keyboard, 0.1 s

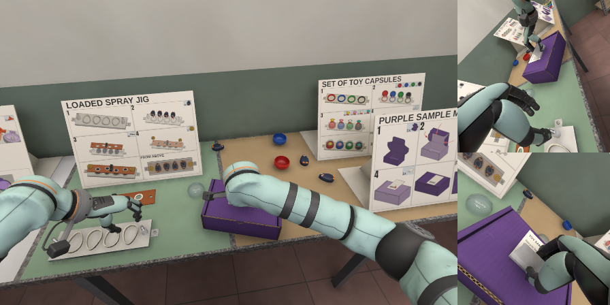R 30 520 353, -1 100 -10, 20 10 97, 0, tips 14 39 98, 17 46 101, 4 51 102. L -250 474 269, 3 100 3, -75 4 -66, 33, tips 13 -17 105, 18 -62 105, 3 -62 105. Base. Camera 1405, -1 68 74, 100 1 0

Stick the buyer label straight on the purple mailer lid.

R> z36 thumb 0 -6 0 index 0 6 0 middle 0 2 0 L> x1
